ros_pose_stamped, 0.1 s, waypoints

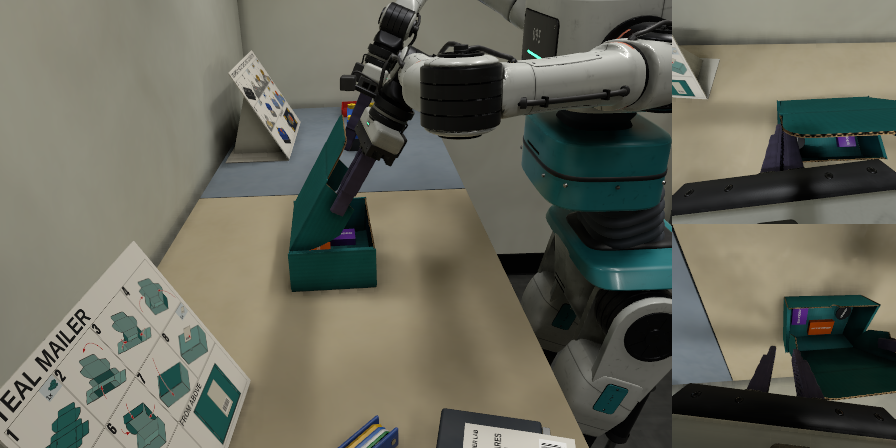R 478 -158 995, 42 14 -89, 4 98 18, 30. L 484 92 959, 50 3 -87, 16 -99 5, 2. Base. Camera 424 1029 1358, 7 -91 -42, -100 -5 -5
right_pose: {position: {x: 0.4778, y: -0.1577, z: 0.9952}, orientation: {x: 0.040, y: 0.972, z: 0.083, w: 0.215}}
right_gripper: {position: 0.0299}
left_pose: {position: {x: 0.4843, y: 0.0918, z: 0.9587}, orientation: {x: 0.963, y: 0.083, z: 0.258, w: 0.004}}
left_gripper: {position: 0.0019}
base: {forward: 0.0000, left: 0.0000, turn_left: 0.000}

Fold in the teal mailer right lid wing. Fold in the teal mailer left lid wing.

right_pose: {position: {x: 0.4680, y: -0.1701, z: 1.0004}, orientation: {x: 0.137, y: 0.932, z: 0.334, w: 0.012}}
left_pose: {position: {x: 0.4777, y: 0.0920, z: 0.9461}, orientation: {x: 0.947, y: 0.070, z: 0.314, w: 0.000}}
left_gripper: {position: 0.0001}
base: {forward: 0.0000, left: -0.0002, turn_left: -0.001}
